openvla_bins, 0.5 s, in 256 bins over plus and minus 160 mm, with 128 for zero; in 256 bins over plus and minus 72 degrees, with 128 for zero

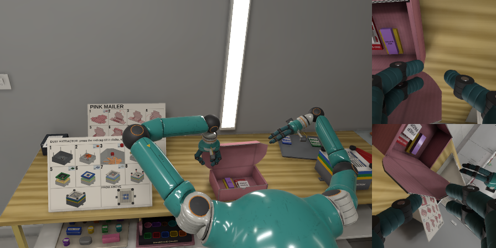R 411 76 1396, -86 51 3, -21 -30 -93, 28, tips 0 -23 145, 12 22 147, -12 22 147. L 96 167 1305, 0 72 69, -100 6 -6, 24, tips 0 21 145, 12 -20 146, -12 -20 146. Base. Camera 944, 3 -88 -48

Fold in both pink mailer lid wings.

137 125 137 172 108 108 57 128 128 128 128 128 128 128 128 128 114 110 140 142 174 143 56 128 128 128 128 128 128 128 128 128 128 128 128
